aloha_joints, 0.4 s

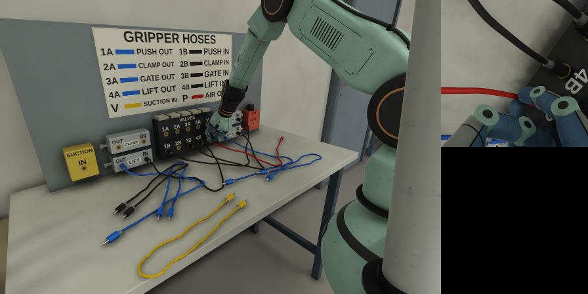R joints 9 44 90 27 14 -34, 644 -86 62, 45 1 -89, 89 1 45, 19, tips 0 28 100, 8 9 148, -8 9 149. Torso joints 282. Base. Camera -104 485 413, 72 -58 -37, -63 -77 -1
[0.160, 0.767, 1.570, 0.463, 0.236, -0.591, 0.13, 0.000, 0.028, 0.100, 0.008, 0.009, 0.148, -0.008, 0.009, 0.149, 0.282, 0.000, 0.000, 0.000]

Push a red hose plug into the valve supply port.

[0.160, 0.768, 1.568, 0.462, 0.237, -0.590, 0.14, 0.000, 0.028, 0.099, 0.012, 0.010, 0.147, -0.011, 0.013, 0.148, 0.281, 0.000, 0.000, 0.000]
